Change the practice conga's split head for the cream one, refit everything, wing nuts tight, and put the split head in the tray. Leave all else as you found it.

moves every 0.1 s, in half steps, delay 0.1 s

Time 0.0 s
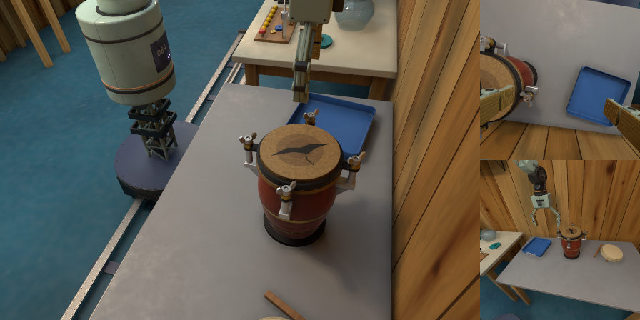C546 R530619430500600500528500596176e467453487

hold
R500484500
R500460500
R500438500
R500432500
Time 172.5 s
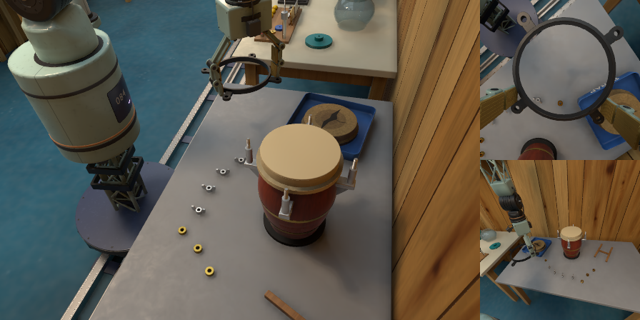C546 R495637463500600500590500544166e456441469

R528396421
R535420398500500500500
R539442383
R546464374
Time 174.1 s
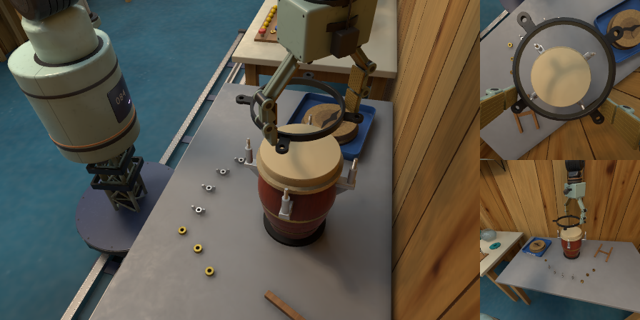C546 R525608372500600501590500544166e450450425

R510498482
hold
hold
hold
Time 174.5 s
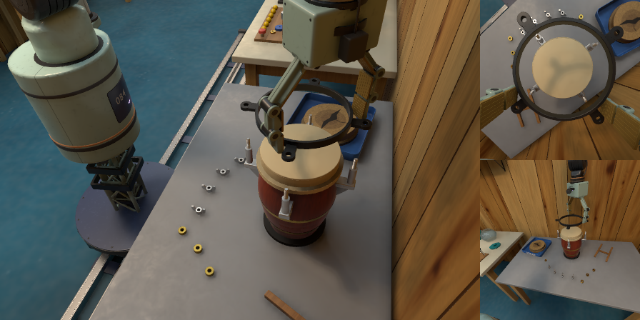C546 R527608370501600499590500544166e450450424

R500504500
R500526500504500502500
R500552500
R500568500
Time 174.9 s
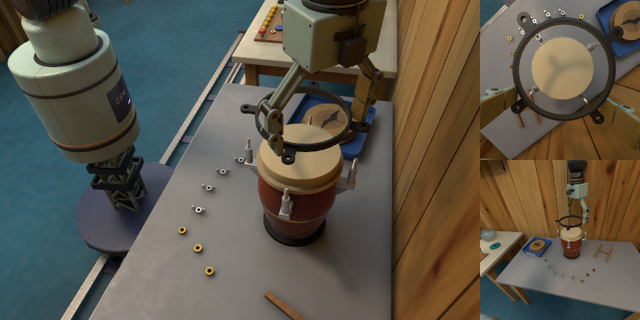C546 R527615370499600500590500544166e453453422

R498566501
R498552501
R498540501
R498528501
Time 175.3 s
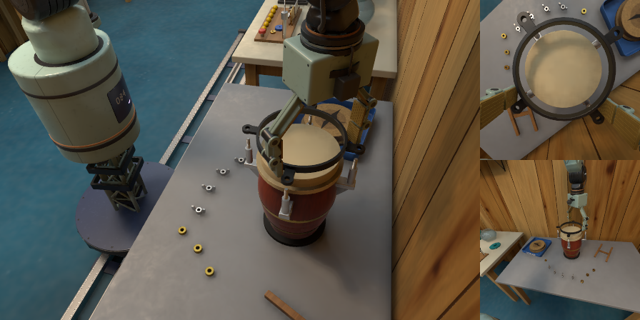C546 R526625370500600500590500544166e457458419

R498526501
R500522500
R500518500
R501508502
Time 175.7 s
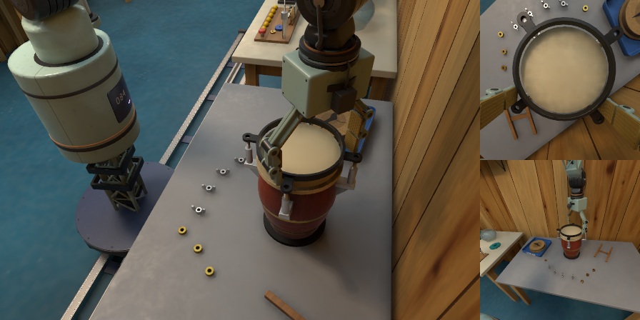C546 R526630370500600500590500544166e460461417

hold
hold
hold
R500514500
